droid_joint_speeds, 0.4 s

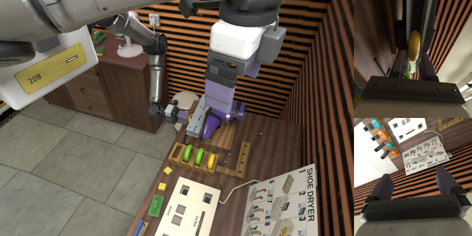R joints 117 -5 -108 42 -57 98 -135, 620 36 667, 0 0 -100, 0 100 0, 94. L joints -5 52 -70 88 -81 -80 46, 287 397 84, 97 24 -5, 7 -10 99, 32. Torso joints 562. Base. Camera 713 -239 878, -42 55 -72, 82 58 -3

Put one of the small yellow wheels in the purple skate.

[0.00, 0.00, 0.00, 0.00, 0.00, 0.00, 0.00, 0.00, 0.16, -0.01, -0.15, 0.48, 0.75, 0.28, -2.18, 0.66, 0.001, 0.000, 0.000, 0.000]
